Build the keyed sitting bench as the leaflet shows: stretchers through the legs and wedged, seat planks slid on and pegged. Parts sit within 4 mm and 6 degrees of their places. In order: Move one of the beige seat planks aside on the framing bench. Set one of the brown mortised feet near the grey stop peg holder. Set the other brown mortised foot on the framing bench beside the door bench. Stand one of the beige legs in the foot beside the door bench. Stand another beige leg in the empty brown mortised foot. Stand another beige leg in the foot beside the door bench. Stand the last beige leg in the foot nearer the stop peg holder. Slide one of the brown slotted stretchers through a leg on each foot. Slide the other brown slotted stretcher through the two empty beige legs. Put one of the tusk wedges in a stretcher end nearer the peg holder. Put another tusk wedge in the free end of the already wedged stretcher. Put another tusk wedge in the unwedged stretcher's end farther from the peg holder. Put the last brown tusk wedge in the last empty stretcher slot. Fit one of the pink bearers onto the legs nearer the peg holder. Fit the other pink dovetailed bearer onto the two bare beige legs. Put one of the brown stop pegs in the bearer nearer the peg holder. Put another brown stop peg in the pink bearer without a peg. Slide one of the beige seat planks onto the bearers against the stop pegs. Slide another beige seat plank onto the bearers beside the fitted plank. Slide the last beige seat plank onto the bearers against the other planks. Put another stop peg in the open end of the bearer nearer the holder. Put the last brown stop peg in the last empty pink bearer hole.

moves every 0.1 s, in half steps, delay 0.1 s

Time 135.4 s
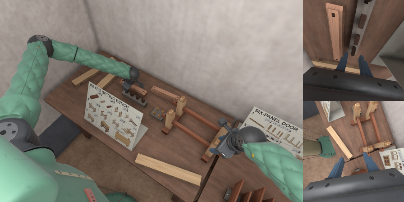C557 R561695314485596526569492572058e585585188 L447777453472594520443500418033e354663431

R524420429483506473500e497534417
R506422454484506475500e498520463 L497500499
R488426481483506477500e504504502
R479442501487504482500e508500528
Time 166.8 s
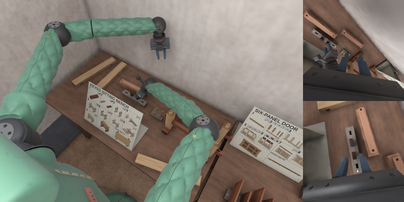C557 R467777439459587528556500583033e542676322 L507715464513599490599487495029e380648435

hold
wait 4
R497516499
R494532501
R491540501
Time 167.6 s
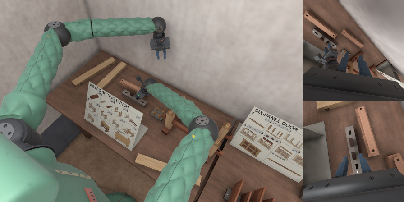C557 R467781440459587528556500583033e540678322 L507715464513599490599487495029e380648435

R492536503502502499500
R494526501
R496516500
R499508498
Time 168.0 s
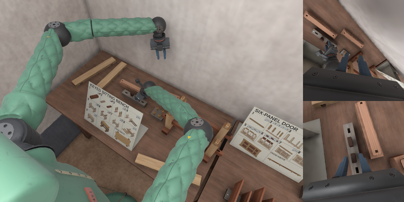C557 R466787441459587529557499582033e537682323 L507715464513599490599487495029e380648435

hold
hold
R500500496500500500467
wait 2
R499498498
